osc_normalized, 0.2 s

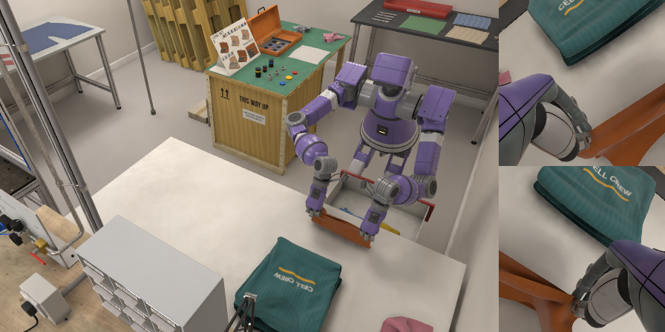R 580 -58 899, -31 0 -95, 95 1 -31, 0, tips 16 42 123, 21 56 125, 4 57 125, -12 52 122. L 577 143 899, -31 0 -95, -95 -1 31, 0, tips 16 -44 121, 21 -57 125, 4 -55 123, -13 -54 122. Base. Camera 1580 289 2067, -62 -42 -67, -55 83 -2

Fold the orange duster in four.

[0.084, 0.000, -0.071, -0.007, 0.061, 0.000, 1.00, 0.000, 0.000, 0.000, 0.000, 0.000, 0.000, 0.000, 0.000, 0.000, 0.000, 0.000, 0.000, 0.083, 0.001, -0.070, -0.002, 0.063, -0.001, 1.00, 0.000, 0.000, 0.000, 0.000, 0.000, 0.000, 0.000, 0.000, 0.000, 0.000, 0.000, 0.000, 0.000, 0.000, 0.000]
